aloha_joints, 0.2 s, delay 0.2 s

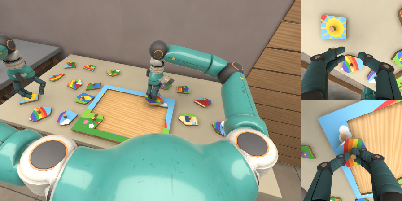R joints 121 49 -63 103 -83 102 115, 485 -45 834, 0 -1 -100, -84 55 0, 3, tips 0 -11 145, 12 7 146, -12 11 146. L joints 123 102 -88 81 -75 91 -67, 517 522 830, -1 -1 -100, 29 -96 1, 30, tips 0 24 145, 12 -23 146, -12 -23 147. Torso joints 275. Base. Camera -41 44 1325, 70 -10 -70, -8 -100 6
[2.146, 1.776, -1.536, 1.413, -1.317, 1.584, -1.164, 0.24, 0.000, 0.024, 0.145, 0.012, -0.023, 0.146, -0.012, -0.023, 0.147, 2.114, 0.855, -1.099, 1.798, -1.454, 1.780, 2.012, 0.02, 0.000, -0.011, 0.145, 0.012, 0.007, 0.146, -0.012, 0.011, 0.146, 0.275, 0.000, 0.000, 0.000]

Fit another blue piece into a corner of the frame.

[2.172, 1.663, -1.623, 1.065, -1.304, 1.582, -1.750, 0.24, 0.000, 0.025, 0.145, 0.012, -0.023, 0.146, -0.012, -0.023, 0.146, 2.112, 0.786, -1.130, 1.765, -1.491, 1.749, 2.167, 0.01, 0.000, -0.010, 0.145, 0.012, 0.006, 0.146, -0.012, 0.010, 0.146, 0.275, 0.000, 0.000, 0.000]
